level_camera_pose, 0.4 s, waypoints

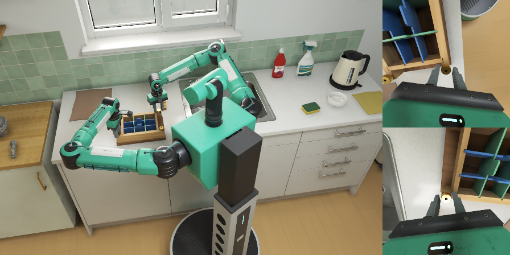R -219 1325 1520, 0 100 1, -90 0 -44, 32. L -434 1323 1324, 1 100 -1, -19 0 -98, 32. Base. Camera 1408, -1 70 72, 100 2 0
R445831630500600501410500456032 L392831581501600499481500402032 B500500500

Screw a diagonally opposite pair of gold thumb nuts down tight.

R445831630500600501479501402032 L392831581500600500565499424032
